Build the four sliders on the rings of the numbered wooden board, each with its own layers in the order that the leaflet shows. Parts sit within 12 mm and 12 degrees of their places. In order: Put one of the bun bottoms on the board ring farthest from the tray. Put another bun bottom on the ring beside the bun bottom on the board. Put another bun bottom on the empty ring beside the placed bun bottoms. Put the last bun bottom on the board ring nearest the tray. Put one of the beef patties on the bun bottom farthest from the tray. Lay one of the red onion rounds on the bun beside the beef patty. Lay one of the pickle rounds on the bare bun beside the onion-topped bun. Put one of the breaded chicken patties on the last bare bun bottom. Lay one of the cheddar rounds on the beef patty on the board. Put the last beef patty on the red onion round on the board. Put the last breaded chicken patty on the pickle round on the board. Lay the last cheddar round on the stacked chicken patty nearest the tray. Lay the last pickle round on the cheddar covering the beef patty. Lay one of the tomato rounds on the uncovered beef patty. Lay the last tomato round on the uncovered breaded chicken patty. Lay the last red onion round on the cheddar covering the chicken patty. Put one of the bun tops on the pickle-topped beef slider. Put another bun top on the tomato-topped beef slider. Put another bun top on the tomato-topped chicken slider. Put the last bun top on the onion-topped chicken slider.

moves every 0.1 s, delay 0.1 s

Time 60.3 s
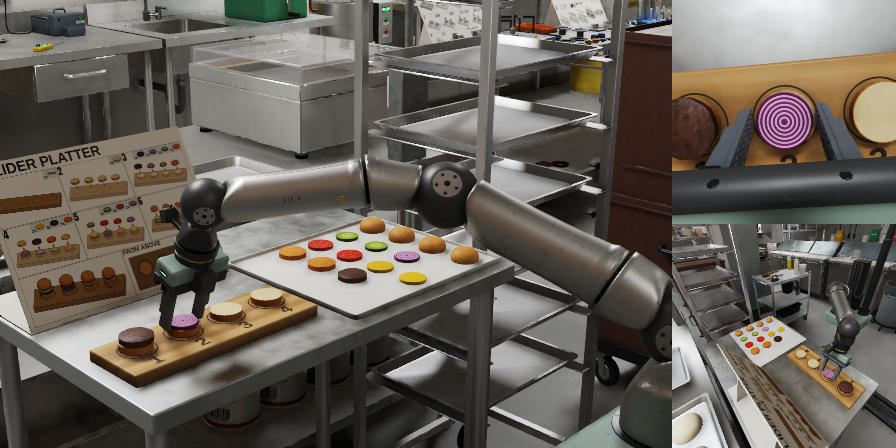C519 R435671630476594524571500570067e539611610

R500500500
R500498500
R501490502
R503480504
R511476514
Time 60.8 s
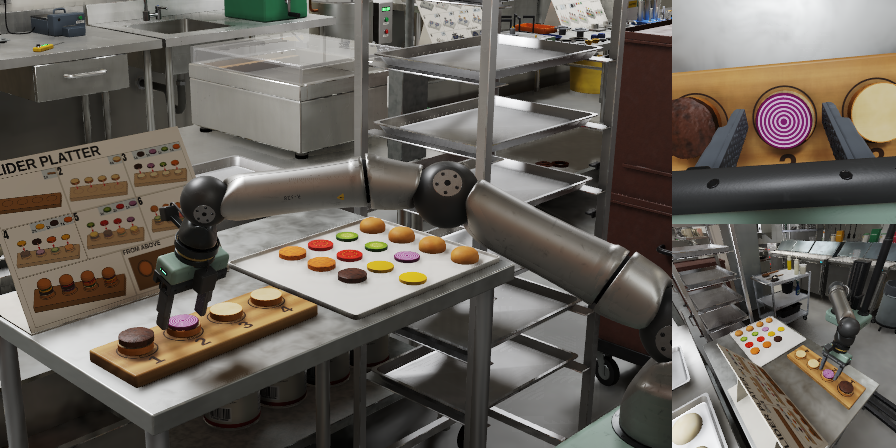C519 R435669630476594524571500570066e540611610

R519479525
R526489535
R530499539
R531503542
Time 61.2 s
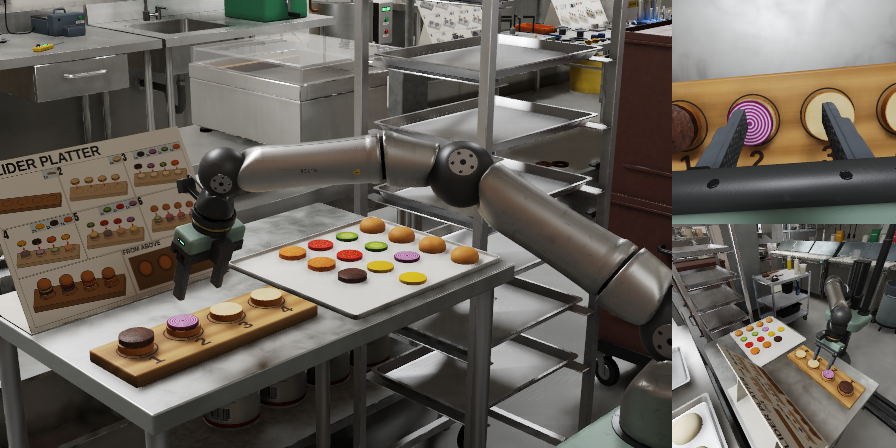C519 R443661640476594525571500570066e547604617

R531503542
R531504541
R532504541
R531503541
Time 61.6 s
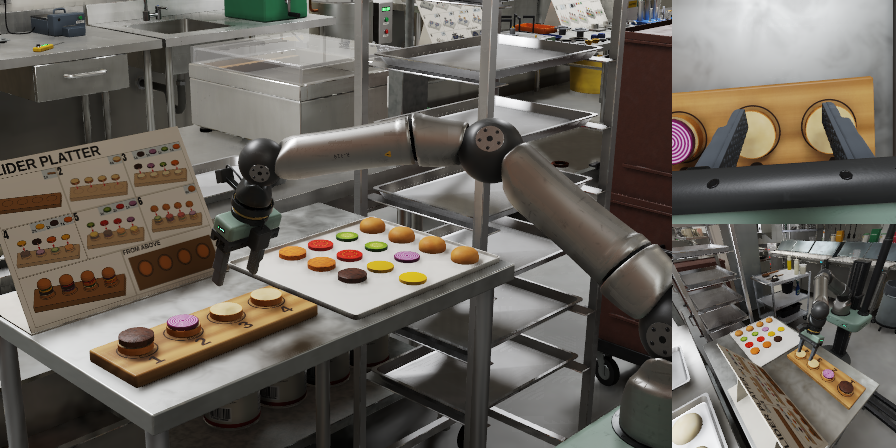C519 R457663658476594524571500570066e559598628

R531503541
R531504541500501500500
R531504541
R531504541
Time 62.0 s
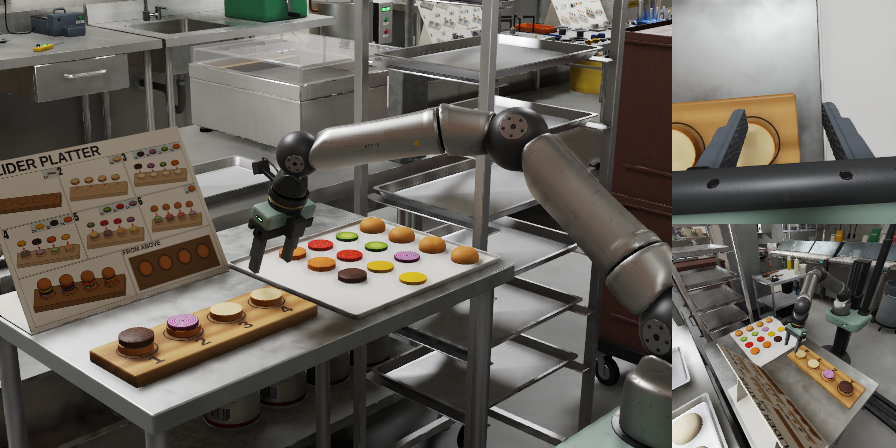C519 R470664677476594525571500570066e571596636

R531503541
R531503542
R531503542
R531504541
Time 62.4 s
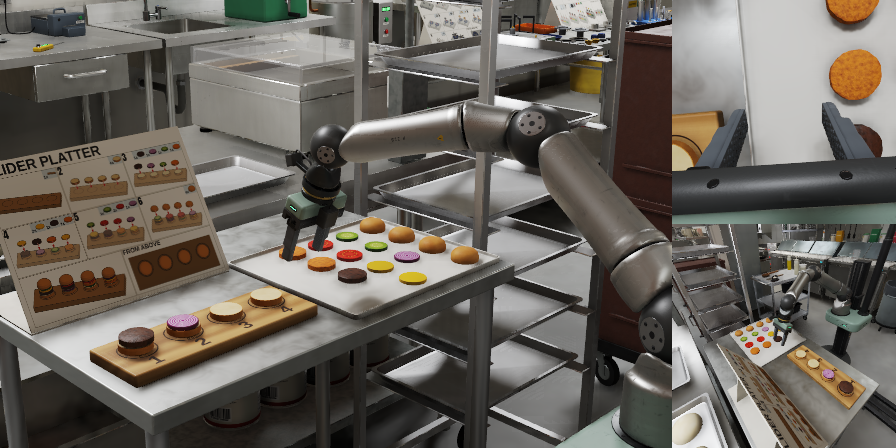C519 R484666695476594524572500570066e580598644

R531504541
R531504542
R531503542
R532503541
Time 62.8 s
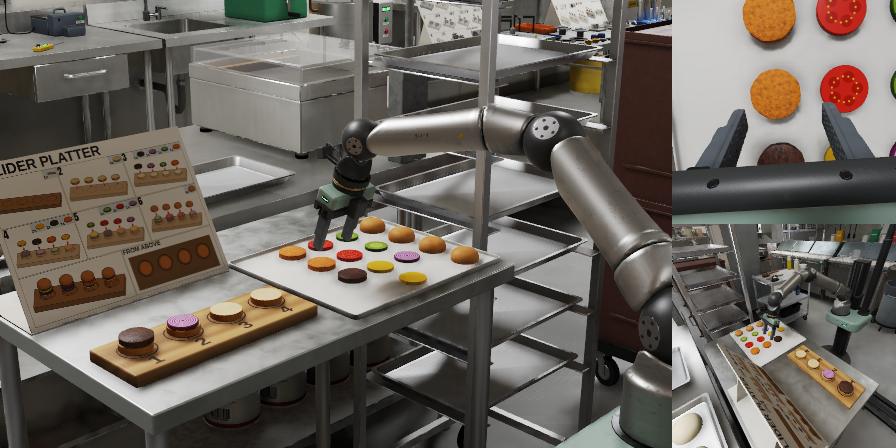C519 R498667713476594524572500570066e588602650

R531503540
R528504538
R526505535
R520505527
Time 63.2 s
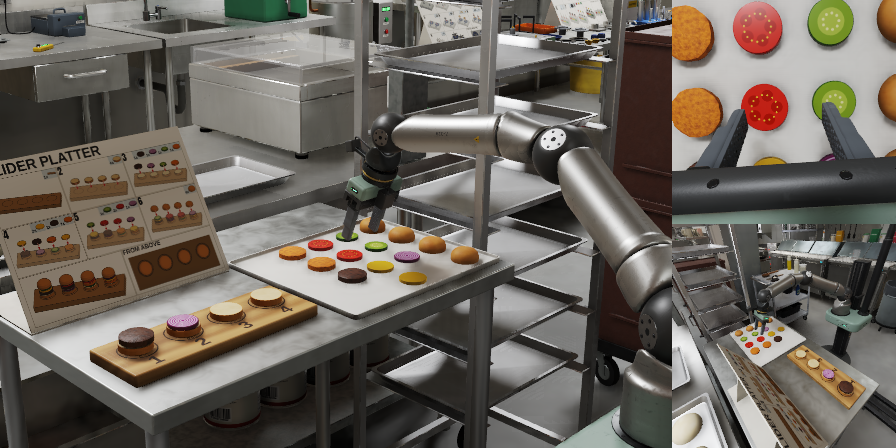C519 R512669731476594524572501570066e592609655

R514506519
R507504509
R502501503
hold
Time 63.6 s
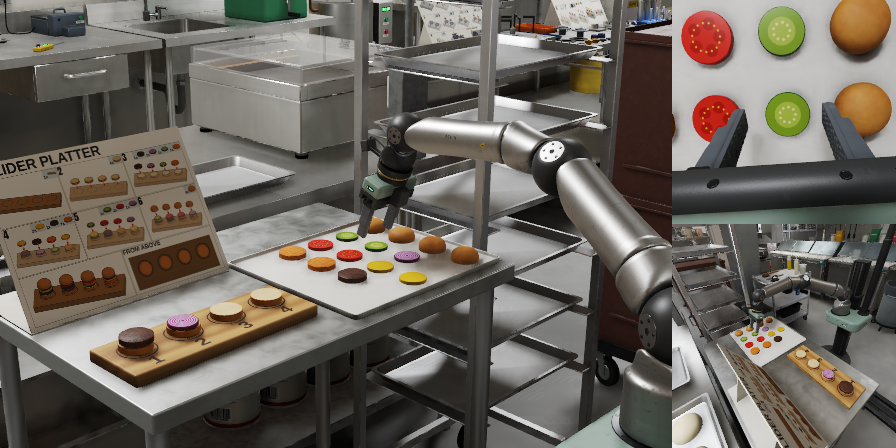C519 R518671740476594524572501570066e593614658

R500501500500501499500
hold
R500500500500500500500
R500501500
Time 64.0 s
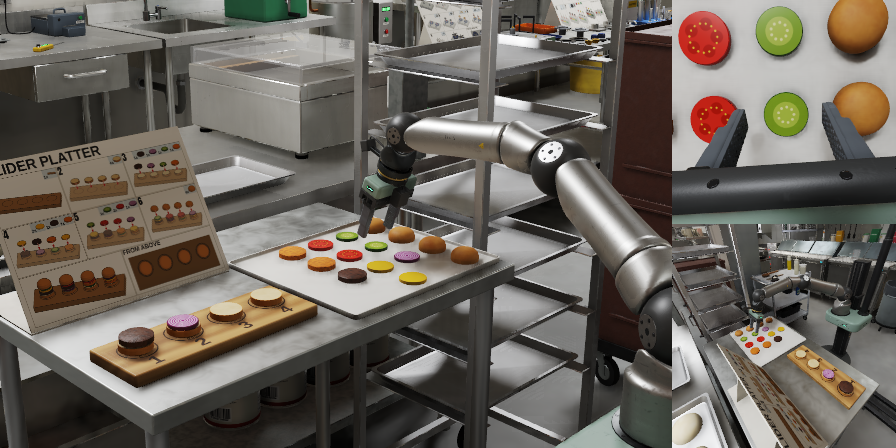C519 R518671740477594525572500569066e592614658

R499510500
R499519501
R500520501
R500513500
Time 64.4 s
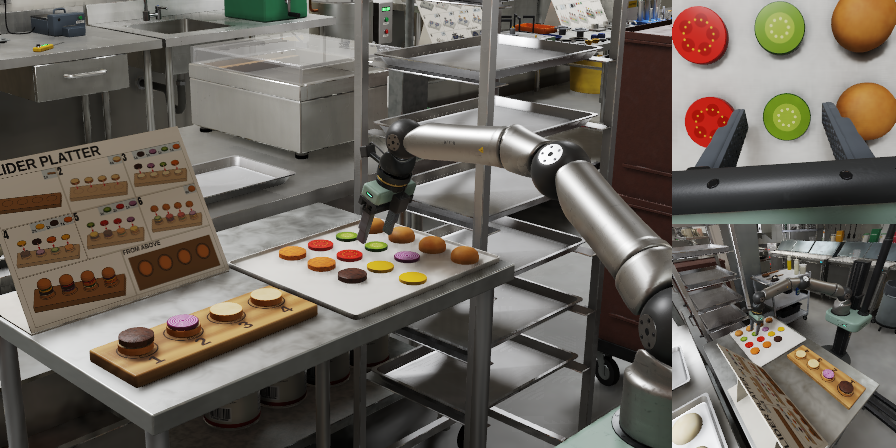C519 R518675740476594524572500569066e593616659

R500507500
hold
hold
hold
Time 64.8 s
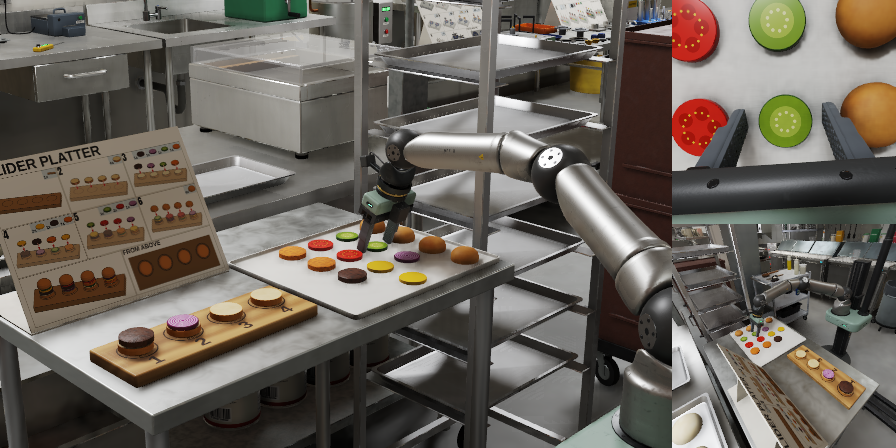C519 R518679740476594524572500569066e593617659

R500500500500500500479
hold
hold
hold
R500492500
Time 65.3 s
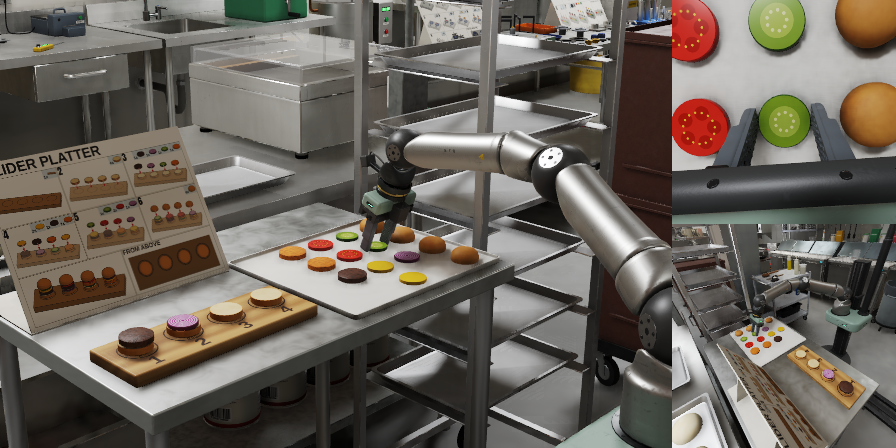C519 R518679740476594524572500569047e593617659

R500479500
R500477499
hold
R500498501
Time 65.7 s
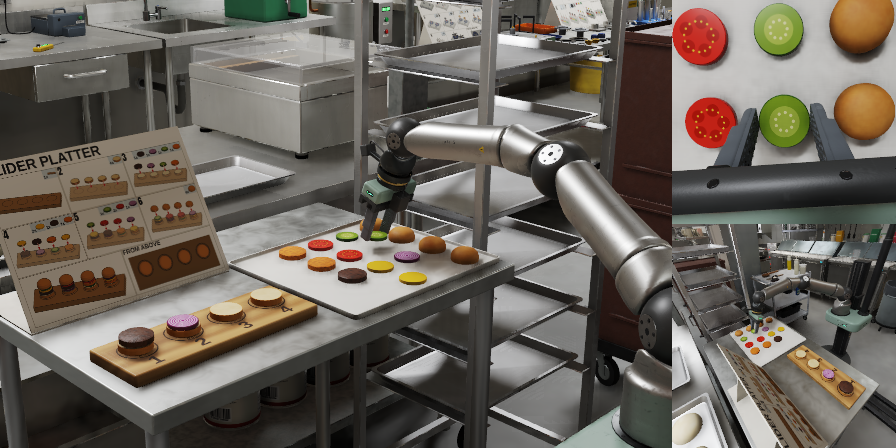C519 R518673740476594525572500569046e593615658

hold
hold
hold
R494496492
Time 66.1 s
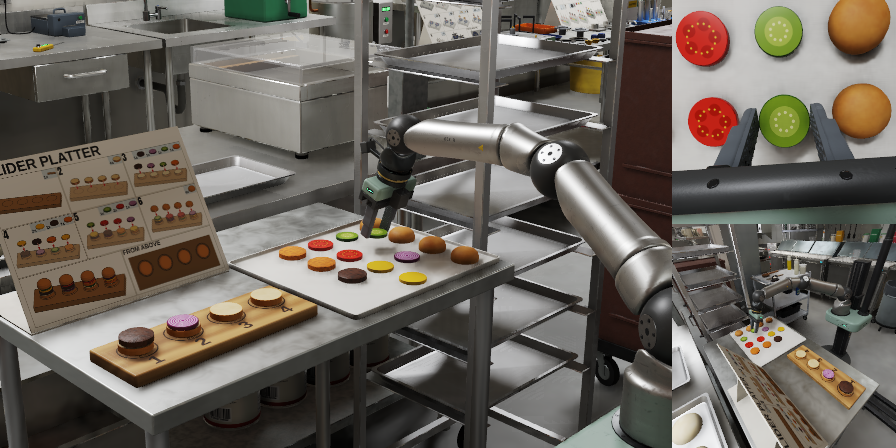C519 R518672740476594524572500569046e592615658

R488492483
R481493473
R476497466e496478488
R472498461e493479487
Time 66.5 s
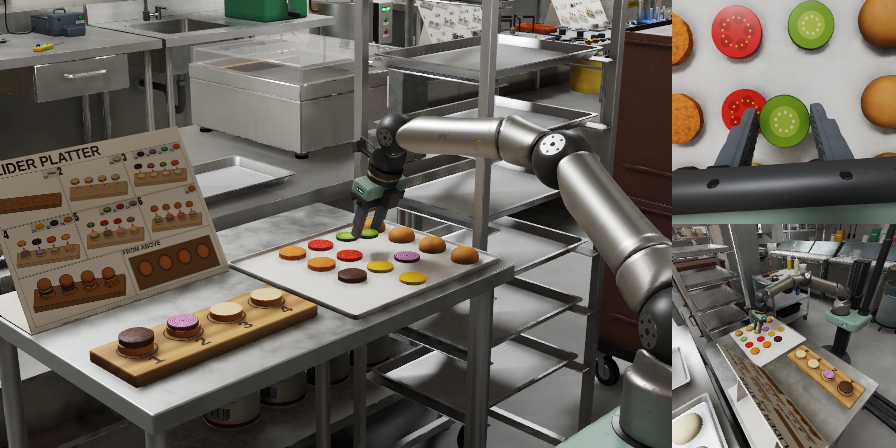C519 R512670731476594525572500569046e592611656

R471497458
R471498458
R470498457
R470499457
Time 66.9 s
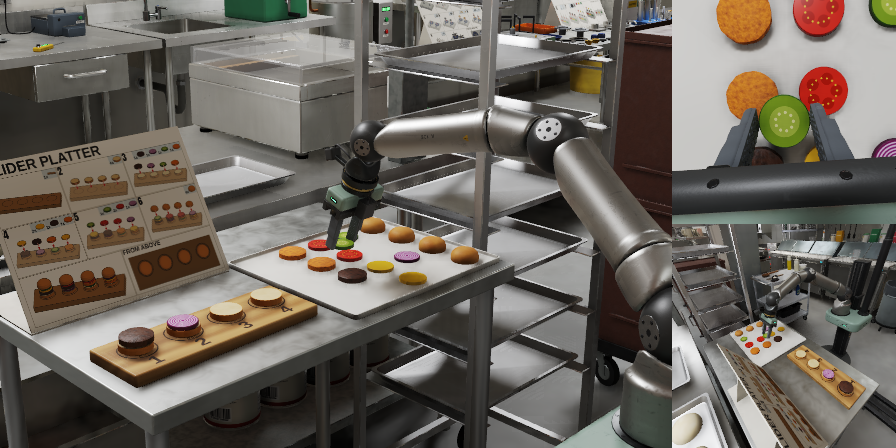C519 R499669713476594525572500569046e589602650

R470499457500499500500
R470498458
R470498458
R470498458
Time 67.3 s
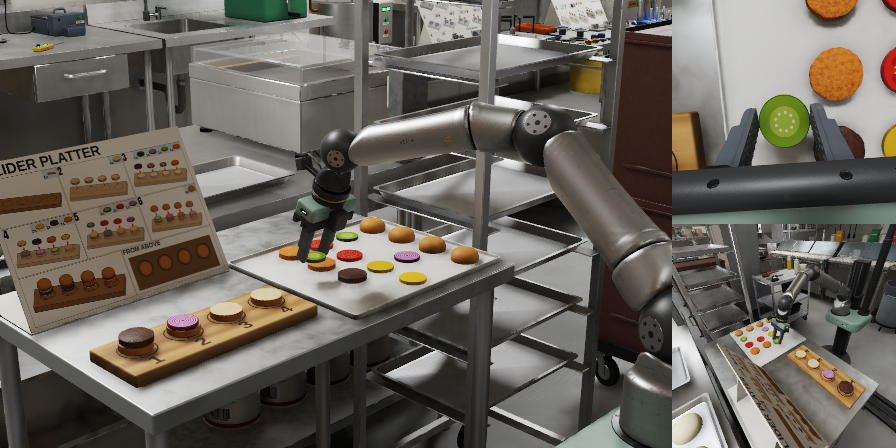C519 R486668694476594525572500570046e582597644

R470499457
R470499457
R470498457
R470498458
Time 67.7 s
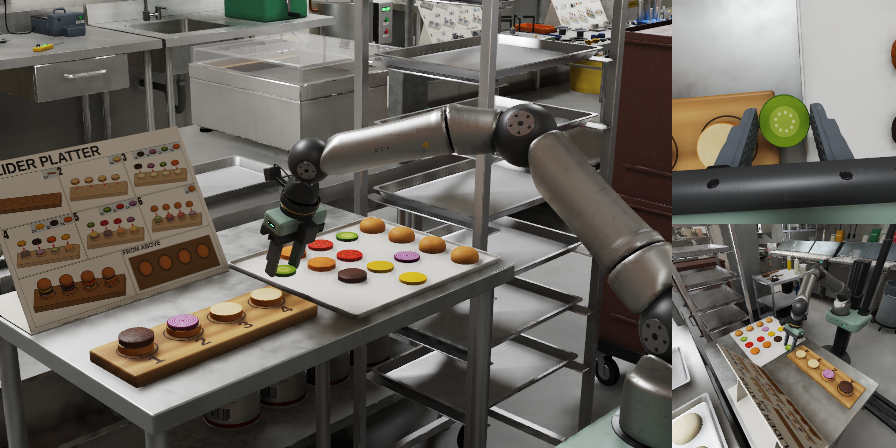C519 R472668675476594525572500570046e573595637

R471499458
R470499457
R471499458
R474503464
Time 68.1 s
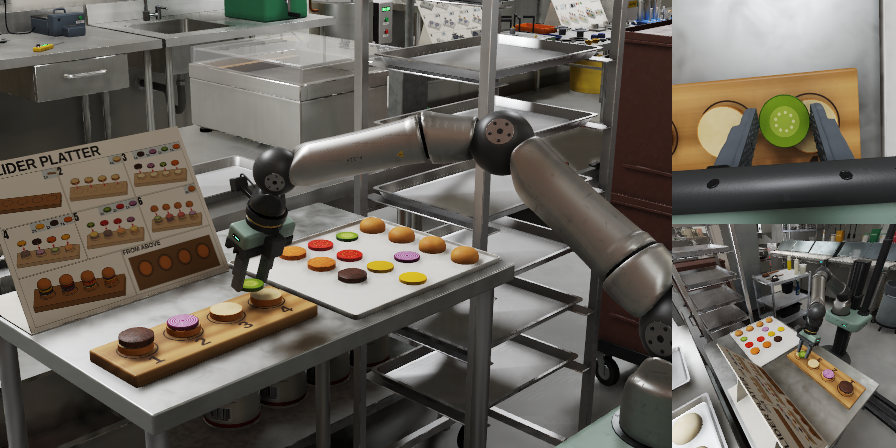C519 R459667656476594525572500570046e562596629

R479507471
R487510482
R495510492500499500500
R499507499
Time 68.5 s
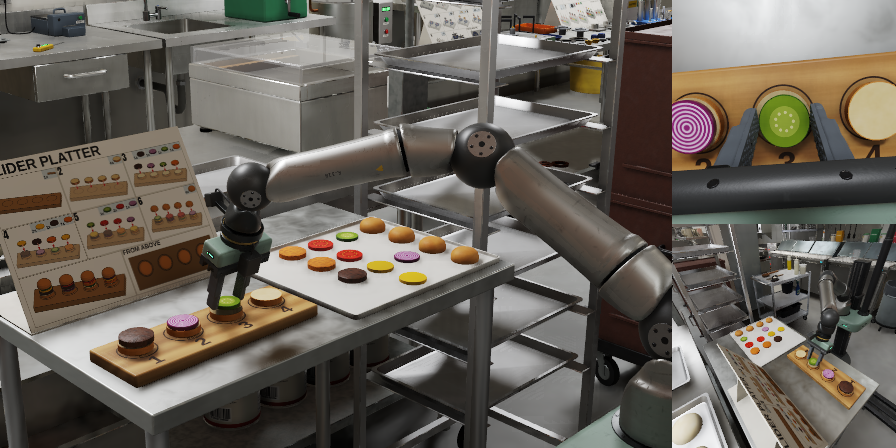C519 R451670645476594525571499570046e554600623

hold
hold
R500500500500500501521
hold
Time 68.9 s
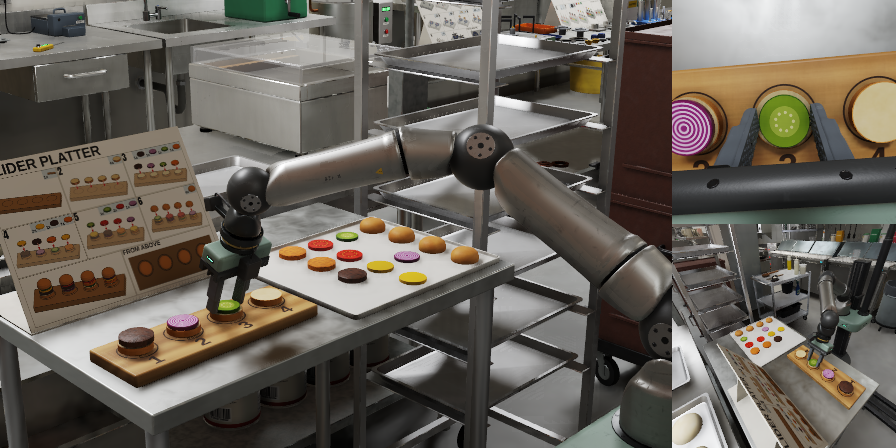C519 R451671645476594525571500570046e554600623

hold
hold
R500498500
R501490502
R504482506
